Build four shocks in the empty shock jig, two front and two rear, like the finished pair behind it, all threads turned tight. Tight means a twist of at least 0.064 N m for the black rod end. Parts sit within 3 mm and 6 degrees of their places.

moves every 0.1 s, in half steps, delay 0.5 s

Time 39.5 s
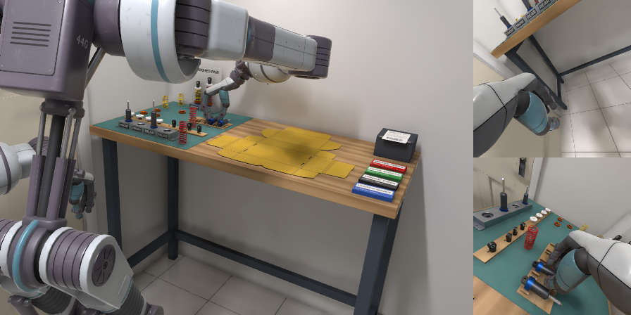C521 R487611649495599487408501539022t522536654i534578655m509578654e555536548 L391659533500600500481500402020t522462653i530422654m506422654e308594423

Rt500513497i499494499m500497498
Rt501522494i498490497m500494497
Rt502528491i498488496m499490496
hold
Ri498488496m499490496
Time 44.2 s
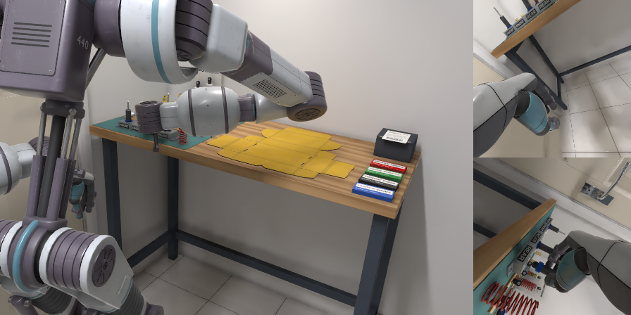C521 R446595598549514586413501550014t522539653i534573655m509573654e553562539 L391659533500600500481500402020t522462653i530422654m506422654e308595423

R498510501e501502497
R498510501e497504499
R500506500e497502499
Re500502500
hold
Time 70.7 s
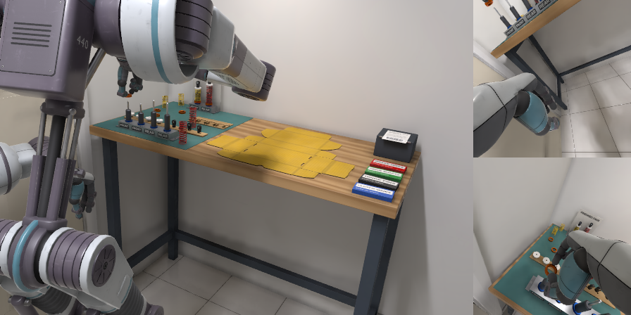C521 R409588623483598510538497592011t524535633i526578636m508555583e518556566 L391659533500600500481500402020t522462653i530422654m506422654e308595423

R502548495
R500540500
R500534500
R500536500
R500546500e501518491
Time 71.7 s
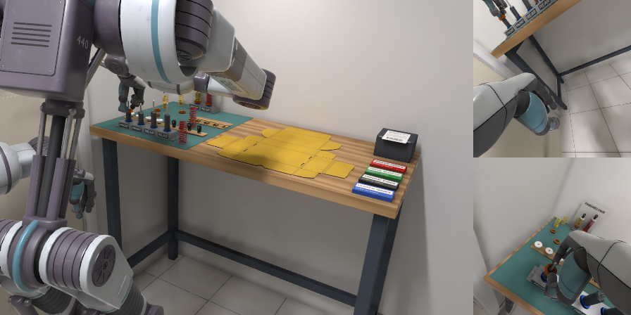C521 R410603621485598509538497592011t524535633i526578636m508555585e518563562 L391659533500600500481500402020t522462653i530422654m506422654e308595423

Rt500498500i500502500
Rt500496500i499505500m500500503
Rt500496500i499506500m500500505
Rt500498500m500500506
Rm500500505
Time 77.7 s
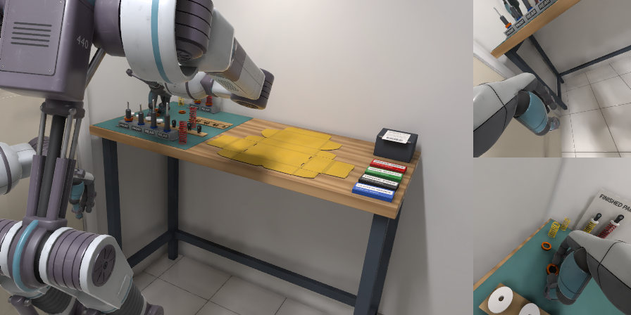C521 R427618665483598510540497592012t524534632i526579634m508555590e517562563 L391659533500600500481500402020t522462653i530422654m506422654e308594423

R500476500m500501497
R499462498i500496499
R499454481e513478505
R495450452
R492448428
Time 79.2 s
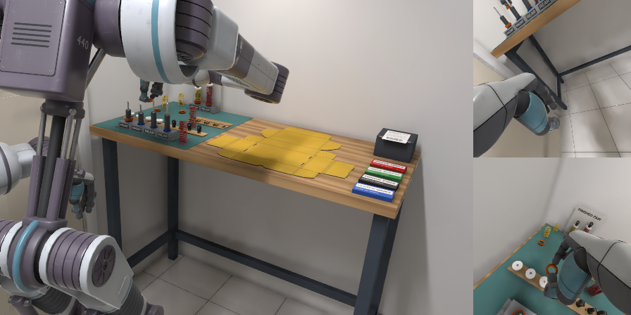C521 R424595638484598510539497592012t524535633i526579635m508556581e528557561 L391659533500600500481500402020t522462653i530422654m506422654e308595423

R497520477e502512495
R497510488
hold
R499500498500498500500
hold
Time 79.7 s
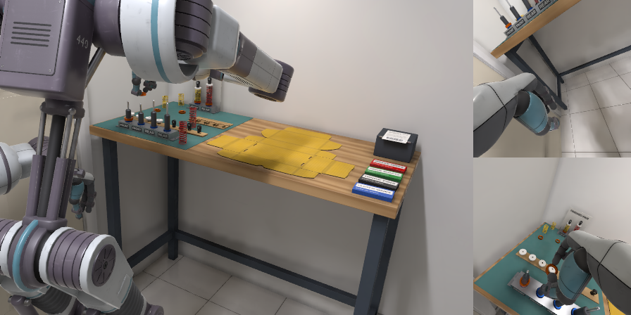C521 R422586617484598511539497592012t524535633i526579635m508556581e530556560 L391659533500600500481500402020t522462653i530422654m506422654e308594423

hold
hold
R503520501499500503500
R504540500498500505500
R504552498
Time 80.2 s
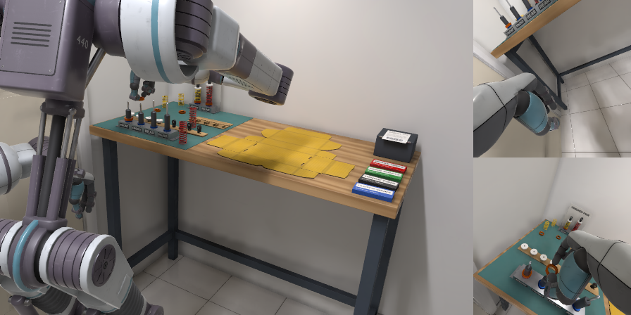C521 R422588614484598510539497592012t524535633i526579635m508556581e530557559 L391659533500600500481500402020t522462653i530422654m506422654e308594423

R500548500499500503500e504520488
R497540499
R500532500
R500536500
R500544500
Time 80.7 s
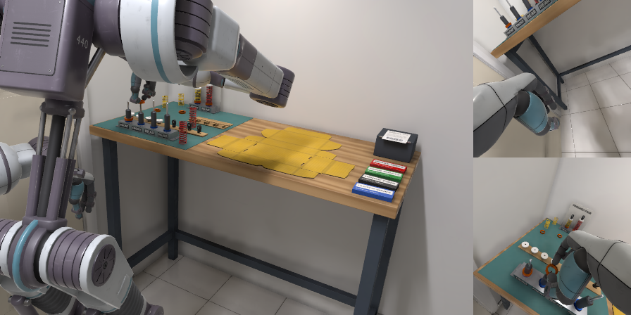C521 R422593614482598509538499592012t524535633i526579635m508556581e532560557 L391659533500600500481500402020t522462653i530422654m506422654e308594423

R499540498e501514491
R500528500
R500512500t500501500i500499500
Rt500499500i500501500
hold
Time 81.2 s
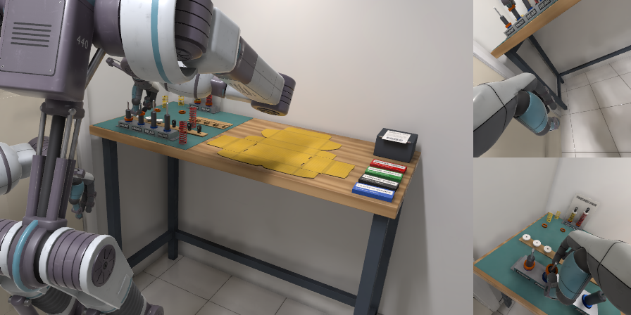C521 R422603614481598508538500592012t524535633i526579635m508556581e532565554 L391659533500600500481500402020t522462653i530422654m506422654e308595423

Rt500498500i500502500
Rt500498500i500503500m500500502
Rt500496500i499505500m500499506
Rt500498500m500499509
Rm500499508
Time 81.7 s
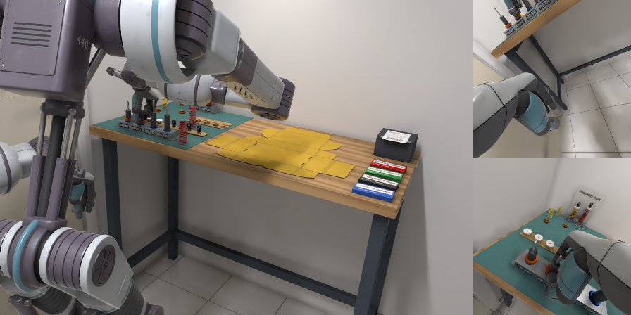C521 R422610613481598508538500592012t524535633i526579635m508556581e532567552 L391659533500600500481500402020t522462653i530422654m506422654e308595423

Rm500500506
Ri500501500
hold
Rm500500501
hold
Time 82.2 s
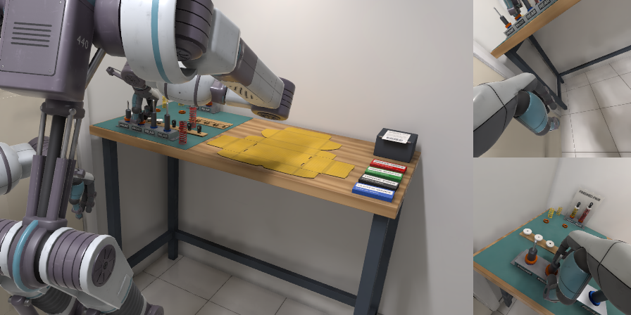C521 R422609614481598508538500592018t524531633i525584635m508555586e532567552 L391659533500600500481500402020t522462653i530422654m506422654e308595423

hold
R501476502
R501448502
R500422500e498464522
R502414504t500498500i500501500e499456524
R516422528499496498500t500496500i499504500e511452517
R529444555499490498500e524456505
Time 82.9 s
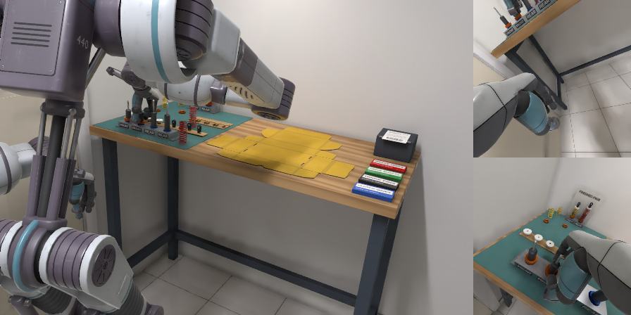C521 R422609614481598508538500592018t524531633i525585635m508554593e532567552 L391659533500600500481500402020t522462653i530422654m506422654e308595423

R544468579500486500500e533464497
R553480593500484500500e536468492
R555486596500484500500e533472491
R554484599502484499500e527472491
R553490597502484499500e521476493
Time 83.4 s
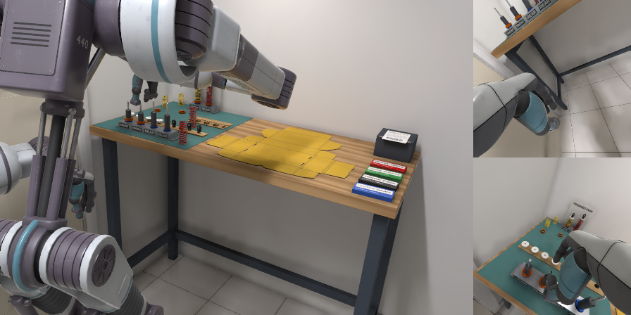C521 R423591616481598508537499593021t524530633i525587635m508554593e533558557 L391659533500600500481500402020t522462653i530422654m506422654e308594423

R553488597503484501500e516476498
R555488596503484501500e512478502
R556488598503482501500e504480505
R556488598503482501500e496478510
R553488597502484499500
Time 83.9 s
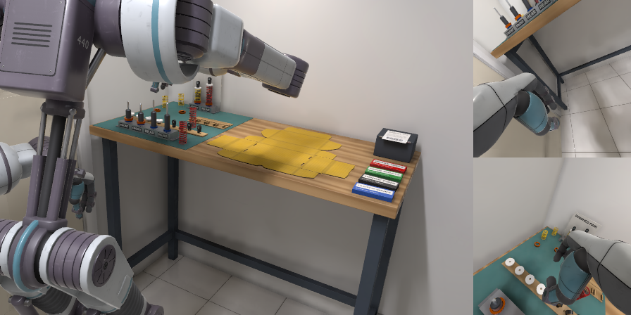C521 R436585639481598505524500597024t524527633i525589636m508554593e540550556 L391659533500600500481500402020t522462653i530422654m506422654e308595423

R547490589504486498500
R541490574504488500500
R530494552503492501500
R520498533502496499500
R509500516502498499500
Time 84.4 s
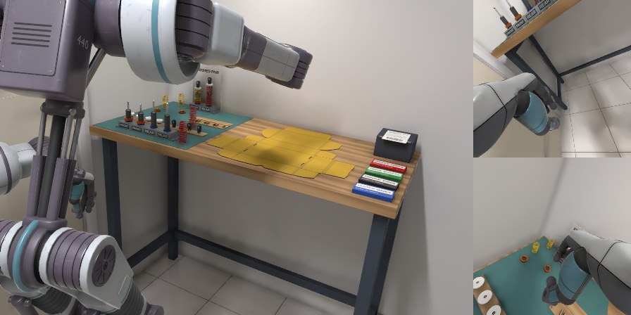C521 R450581664480598503508499600024t524527633i525589636m508554593e542543557 L391659533500600500481500402020t522462653i530422654m506422654e308595423

hold
hold
hold
hold
R492526501e496506502
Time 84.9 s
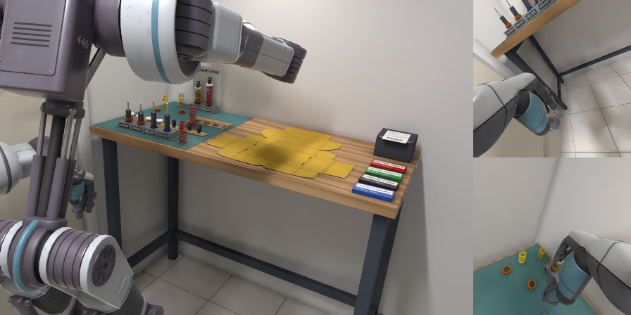C521 R459579681481598502499498600024t524527633i525589636m508554593e538540561 L391659533500600500481500402020t522462653i530422654m506422654e308595423

R483552501e490518502
R481568501
R482564503
R484562502
R480562499
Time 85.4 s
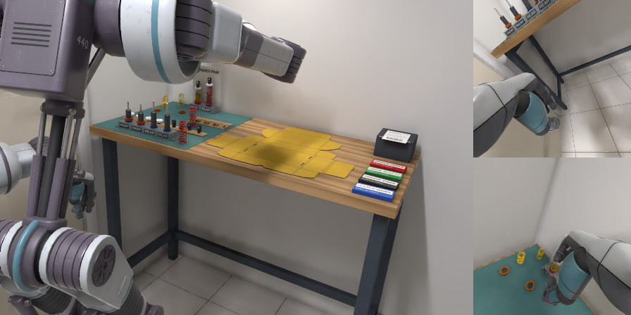C521 R460579682481598502498497600024t524527633i525589636m508554593e537540561 L391659533500600500481500402020t522462653i530422654m506422654e308595423

R481562501
R481562501e483524501
R489558500e487520499
R494552500e488520498
R497548499
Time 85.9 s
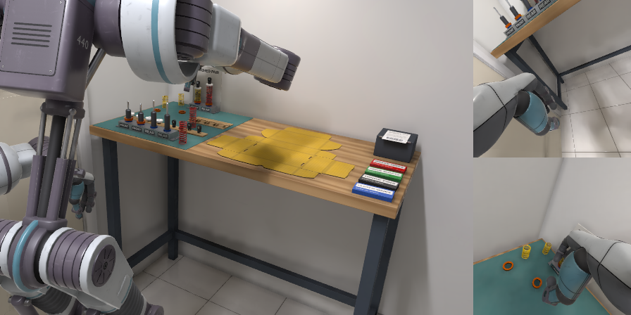C521 R455594682481598502498498600024t524527633i525589636m508554593e534547561 L391659533500600500481500402020t522462653i530422654m506422654e308595423

R497544499
R500534500
R500526500
R500514500
hold
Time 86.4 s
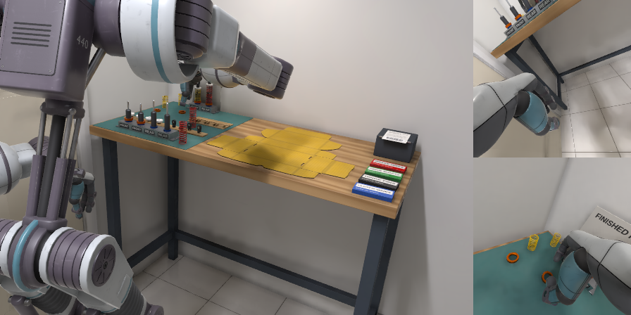C521 R452610683481598502498498600024t524527633i525589636m508554593e529554561 L391659533500600500481500402020t522462653i530422654m506422654e308594423

hold
Rt500503500i500496499
Rt500505500i501495500
Ri501495500
Ri501495500
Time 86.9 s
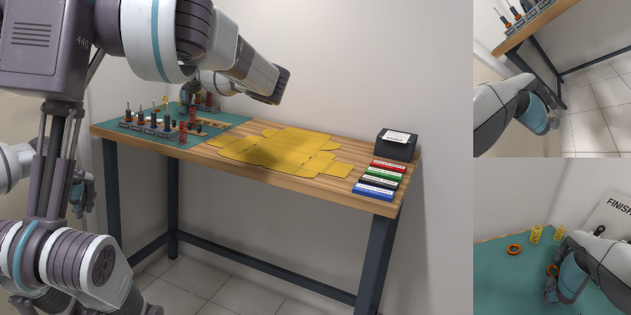C521 R451618683481598502498497600024t524527633i525589636m508554593e528558560 L391659533500600500481500402020t522462653i530422654m506422654e308595423

Ri500495500
Rt500501500i500495500
Rt500502500i500495500
Rt500503500i501495500
Rt500500499i500499500
Rt500502499i500498498m500500497
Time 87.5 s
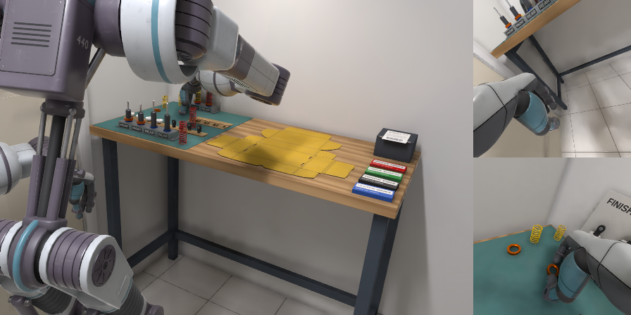C521 R451618683481598502498497600017t524532633i526584635m508554593e528558560 L391659533500600500481500402020t522462653i530422654m506422654e308595423

Rm500499496
Rt501504499i501496498
Rt500503499m500500496
Rm500500496
Rm500500496
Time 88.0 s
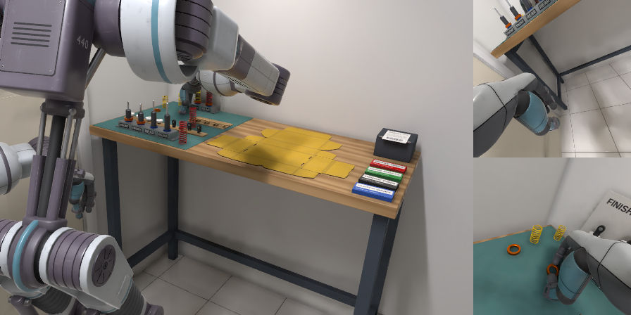C521 R451618683481598502498497600014t524533633i526579636m508554593e528558560 L391659533500600500481500402020t522462653i530422654m506422654e308595423

R500496500m500500496
R500488500
R500474500m500501497
R499460498
R495452478500504500500e522480495
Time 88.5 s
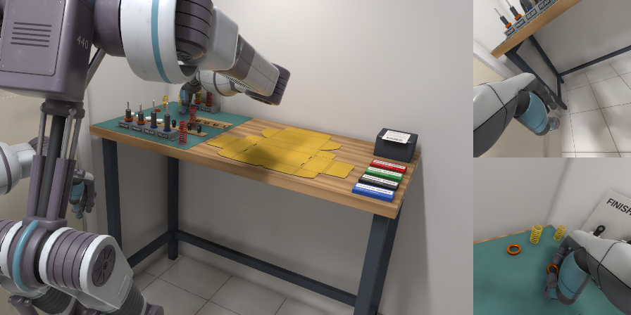C521 R451618683481598502498497600012t525535633i526579635m508554586e528558560 L391659533500600500481500402020t522462653i530422654m506422654e308595423

R489452442500508500500e541486483
R483452416500512500500e548494474
R481454406500514500500e544498471
R478454405498514501500e537496474
R478458405498512501500e532498478
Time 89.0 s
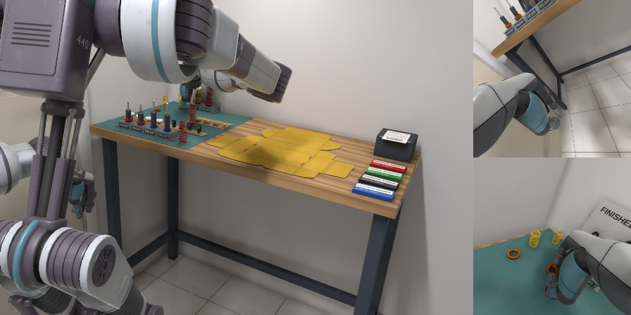C521 R451611682481598503499497600012t524535633i526579635m508555582e529556561 L391659533500600500481500402020t522462653i530422654m506422654e308595423

R478460405497512499500e527498482
R480458404497514499500e522496485
R478454405498514501500e515494489
R478456405497512499500e512494493
R478460405497512499500e507496497
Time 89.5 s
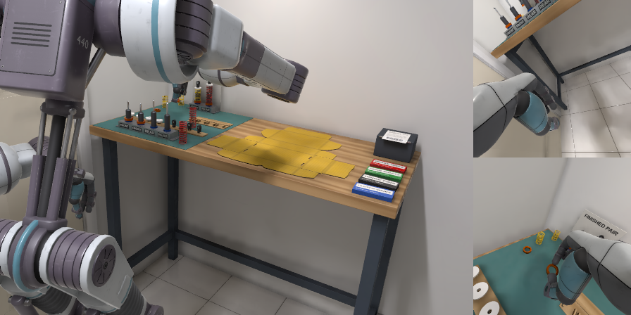C521 R447599660481598506510496599012t524535633i526579635m508555582e540554554 L391659533500600500481500402020t522462653i530422654m506422654e308594423

R478458405497512499500e503494501
R478458405497514499500e496494506
R478458405497514499500e489494511
R480474415497514499500e485502511
R484504435497512499500e483514507
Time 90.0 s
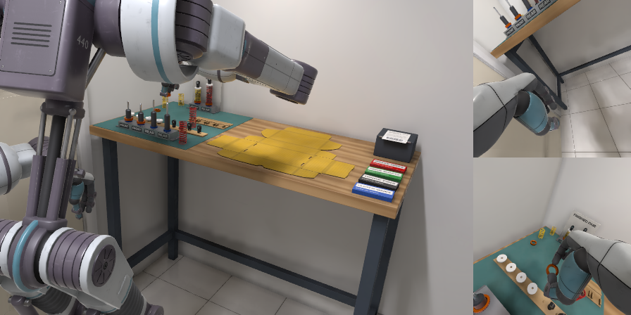C521 R441588635482598508522496597012t524535633i526579635m508555582e546554550 L391659533500600500481500402020t522462653i530422654m506422654e308595423

R489522457496510500500e486520503
R494522474497508499500
R497510486t500501499i500497499
Rm500500501
Rm500500502
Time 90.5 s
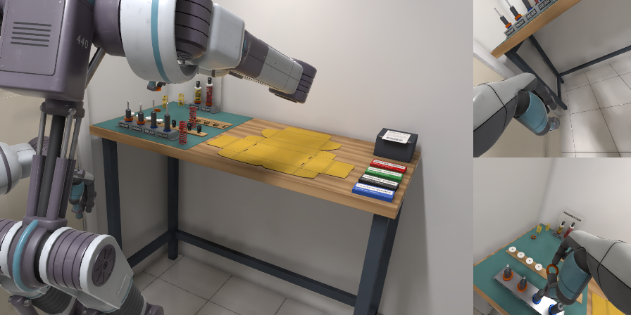C521 R436579611483598510534496594012t524535633i526579635m508555582e545553551 L391659533500600500481500402020t522462653i530422654m506422654e308594423

Rm500500503
R500500500498500501500
hold
hold
R501522502494500502500
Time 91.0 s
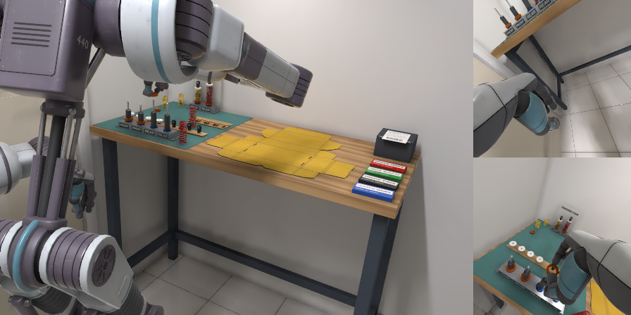C521 R435582606484598510538497592012t524535633i526579635m508555582e543556551 L391659533500600500481500402020t522462653i530422654m506422654e308595423

R501542502488500507500
R501554502e508524482
R501552502e507520484
R500548500e503520486
R499540498e501518487
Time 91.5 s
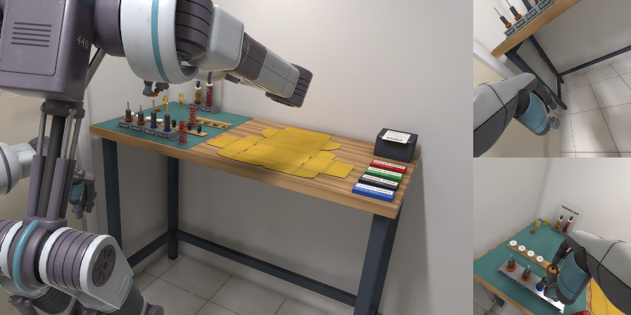C521 R435583606483598509538498592012t524535633i526579635m508555585e543556551 L391659533500600500481500402020t522462653i530422654m506422654e308595423

R499536498e502516488
R500540500e502518488
R500548500e501520487
R500550500
R500542500
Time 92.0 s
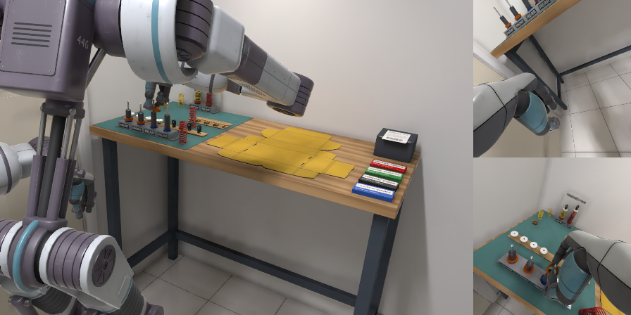C521 R435596606480598504538504592012t524535633i526579635m508555585e544562547 L391659533500600500481500402020t522462653i530422654m506422654e308595423

R500528500i500498500
R500512500t500500499i500499500
Rt500499500i500501500
R500500500
Rt500499501i500502500
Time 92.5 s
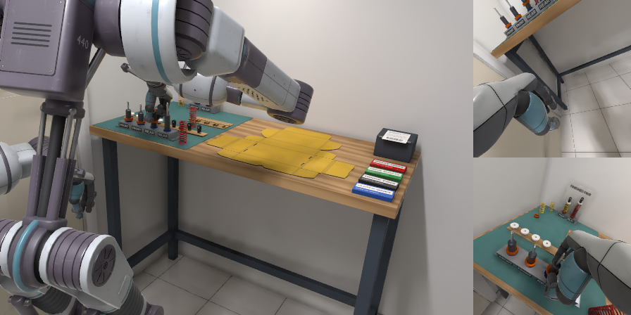C521 R435608606480598504538504592012t524535633i526579635m508555585e544567544 L391659533500600500481500402020t522462653i530422654m506422654e308594423

Rt500497500i499505500m500500503
Rt500497500i499505500m500499505
Rm500499506
Rm500500505
hold
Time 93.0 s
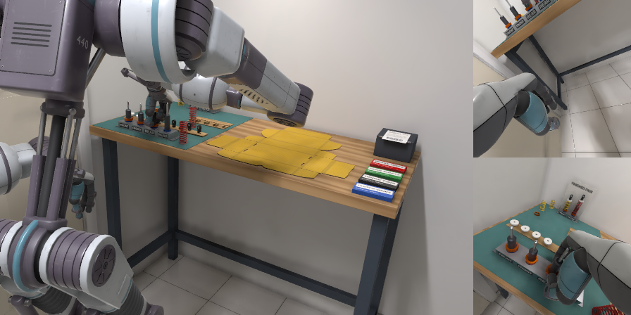C521 R435610606480598504538504592013t524534633i526580635m508555585e544569542 L391659533500600500481500402020t522462653i530422654m506422654e308594423

hold
Rm500500501
hold
hold
R500478500
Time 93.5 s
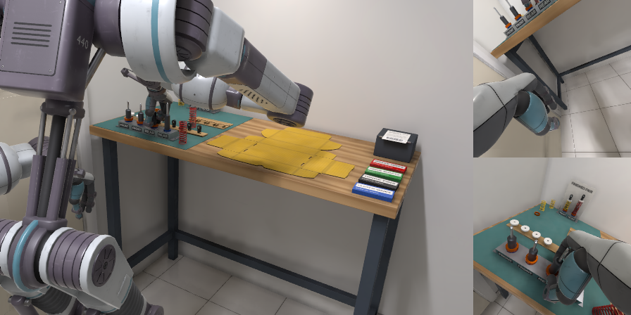C521 R435610606480598504538504592018t524531633i525585635m508554591e544569542 L391659533500600500481500402020t522462653i530422654m506422654e308594423

R500452500e502478514
R500428500e501464523
R500414500e500460526
R501404502e496458528
R507410506t500499500i500502500e499456524
R534448525498500494500
R566488544497500488500
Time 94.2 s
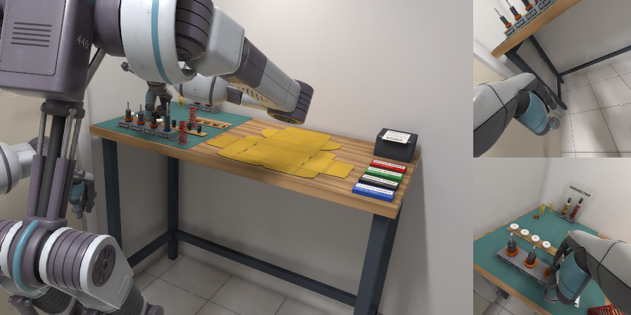C521 R435604606480598504538504592018t524531633i525585635m508554593e544567544 L391659533500600500481500402020t522462653i530422654m506422654e308595423

R584510556497500486500
R586516557497500486500e539474480
R583516559497500486500e534472482
R582516557498500486500e529476481
R573514550499500487500e524482484
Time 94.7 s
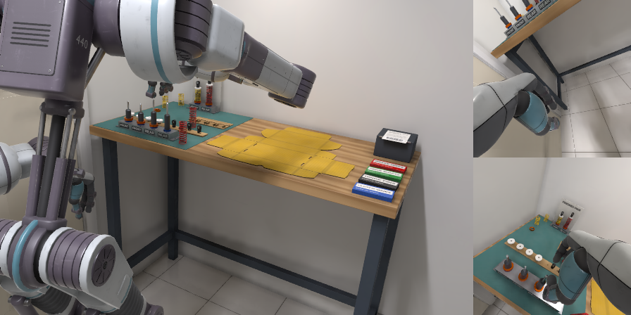C521 R439584610483598504538503592020t524530633i525586636m508554593e545556549 L391659533500600500481500402020t522462653i530422654m506422654e308594423

R563516543500500489500e519488488
R545508531499500492500
R529504518500500496500
R512502508
hold
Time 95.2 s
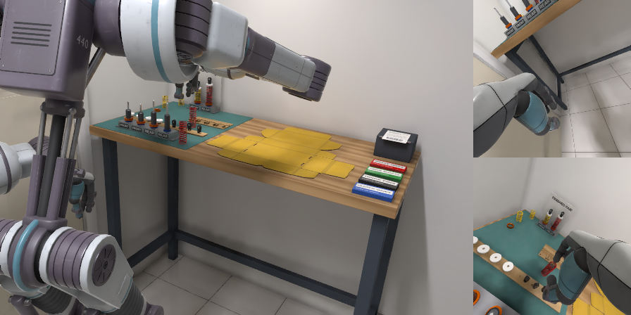C521 R462588625495600501539501592020t524530633i525587636m508554593e554550544 L391659533500600500481500402020t522462653i530422654m506422654e308594423

hold
hold
R500500500
hold
hold
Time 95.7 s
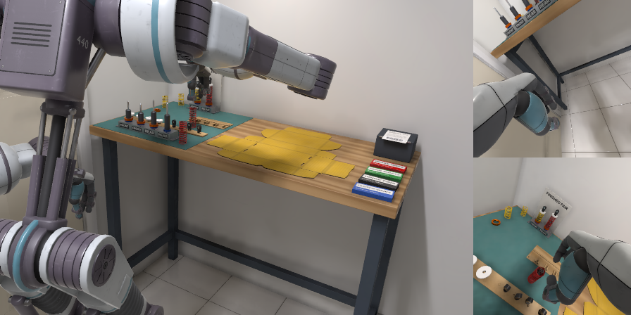C521 R471590630500600500538500592020t524530633i525587636m508554593e557548542 L391659533500600500481500402020t522462653i530422654m506422654e308594423

R488524507
R478548515499500498500
R479558513
R492548506e490516502
R500538500
R502526499
R500516500
hold
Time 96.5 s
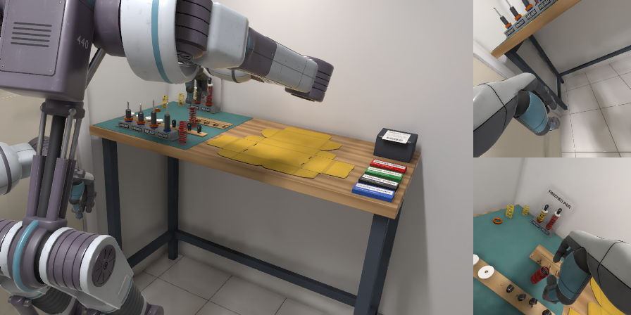C521 R469595632500600500538500592020t524530633i525587636m508554593e554550543 L391659533500600500481500402020t522462653i530422654m506422654e308594423

R500500500
Rt500502500i500498500
Rt500505500i501495500
Ri501495500
Ri501495500
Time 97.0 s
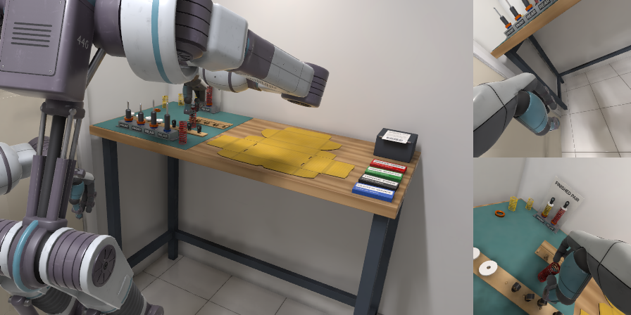C521 R468604633501600500538500592020t524530633i525587636m508554593e553554543 L391659533500600500481500402020t522462653i530422654m506422654e308595423

Ri500495500
Rt500501500i500495500
Rt500497500i500499500
Rt500500499i500499499m500500499
Rt500502499i500498498m500499496
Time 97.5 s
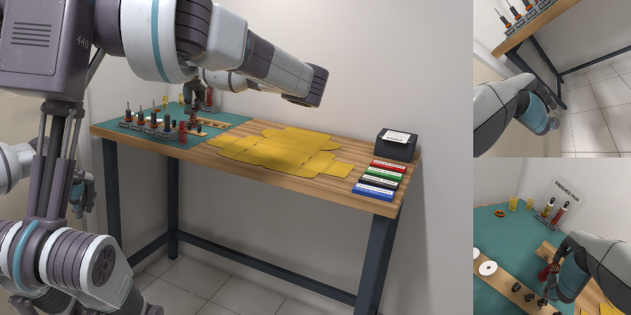C521 R468604633501600500539500592015t524534633i526583636m508554593e553554543 L391659533500600500481500402020t522462653i530422654m506422654e308595423

hold
Rt500503499i500496499m500500496
Rm500500496
Ri501496499m500500496
R500498500m500500496
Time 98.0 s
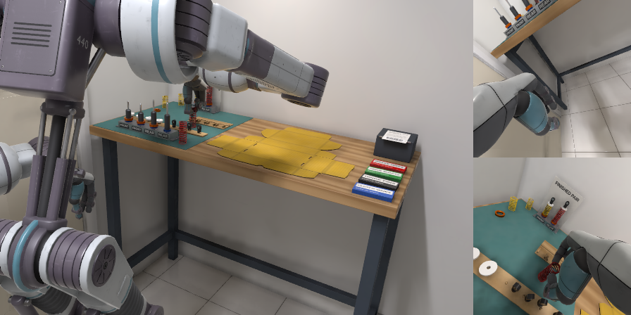C521 R468604633501600500539500592013t524533633i526579636m508554593e553554543 L391659533500600500481500402020t522462653i530422654m506422654e308595423

R500486500m500500496
R500470500
R500448500500498500500m500501497
R500430500500496500500e506466510
R497412497500494500500e509454511
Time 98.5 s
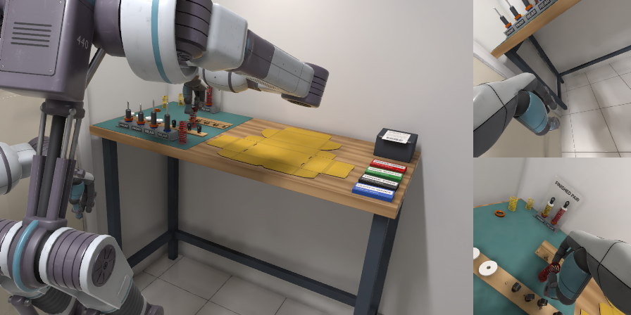C521 R468604633501600500539500592010t524535633i526578635m509554586e553554543 L391659533500600500481500402020t522462653i530422654m506422654e308595423

R488408492498490501500e505454513
R468420474498488501500e496466517
R446440457500488500500e487482521
R430460445500490500500e477490527
R423470439500490500500e469492530
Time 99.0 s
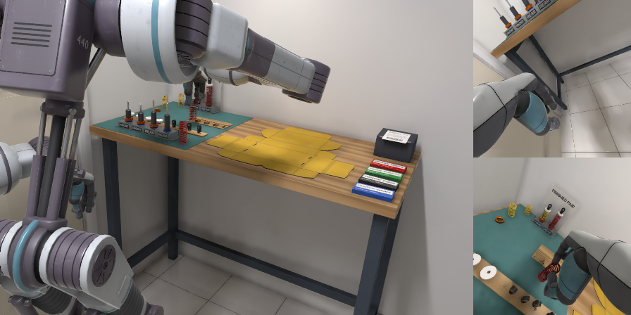C521 R468594633501600500537500593011t524536633i527578635m509555581e554550544 L391659533500600500481500402020t522462653i530422654m506422654e308595423

R422478437497490499500e464496532
R423478439497490499500e460498534
R430478445498490501500e460498534
R439482452500492500500e465498530
R457488464500494500500e475488523
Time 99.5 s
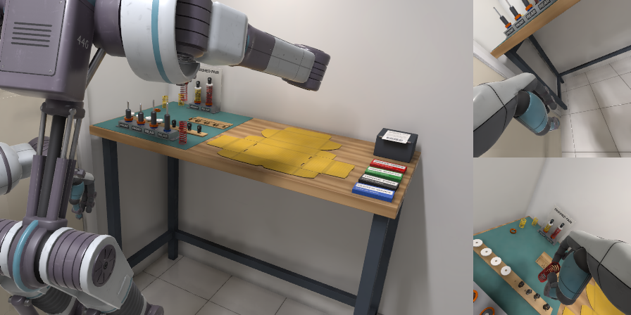C521 R458576624500600501528499596011t524536633i527578635m509555581e552542549 L391659533500600500481500402020t522462653i530422654m506422654e308595423

R474490478e486480514
R489498489498498501500e496486506
hold
hold
hold
